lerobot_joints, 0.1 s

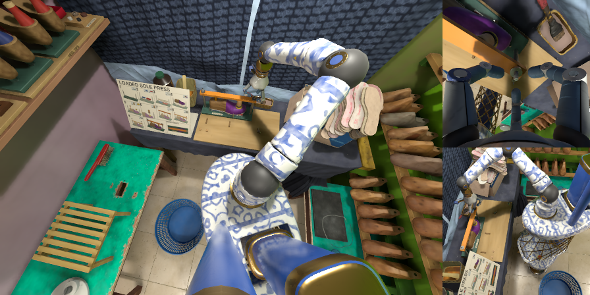R joints 60 53 57 94 130 -62 -57, 523 -200 933, 0 0 -100, -36 -93 0, 44, tips 0 -30 132, 26 15 133, -26 15 133. Torso joints 570. Base. Head -15 66. Camera -2 136 1571, 39 -10 -91, -26 -97 0
{"j1.pos": 60.4, "j2.pos": 53.0, "j3.pos": 56.9, "j4.pos": 93.6, "j5.pos": 130.3, "j6.pos": -61.5, "j7.pos": -57.5, "grip.pos": 31, "thumb_x.pos": 0.0, "thumb_y.pos": -30.0, "thumb_z.pos": 132.3, "index_x.pos": 26.1, "index_y.pos": 14.6, "index_z.pos": 132.9, "middle_x.pos": -26.0, "middle_y.pos": 14.6, "middle_z.pos": 132.9, "t1.pos": 569.8, "forward.pos": 0.0, "left.pos": 0.0, "turn_left.pos": 0.0, "pan.pos": -15.0, "tilt.pos": 66.0}

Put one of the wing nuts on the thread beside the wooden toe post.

{"j1.pos": 60.4, "j2.pos": 53.1, "j3.pos": 56.9, "j4.pos": 93.5, "j5.pos": 130.2, "j6.pos": -61.5, "j7.pos": -57.5, "grip.pos": 36, "thumb_x.pos": 0.0, "thumb_y.pos": -36.0, "thumb_z.pos": 138.3, "index_x.pos": 31.1, "index_y.pos": 17.6, "index_z.pos": 137.9, "middle_x.pos": -31.0, "middle_y.pos": 18.6, "middle_z.pos": 137.9, "t1.pos": 569.8, "forward.pos": -0.1, "left.pos": 0.0, "turn_left.pos": 0.0, "pan.pos": -15.0, "tilt.pos": 66.0}
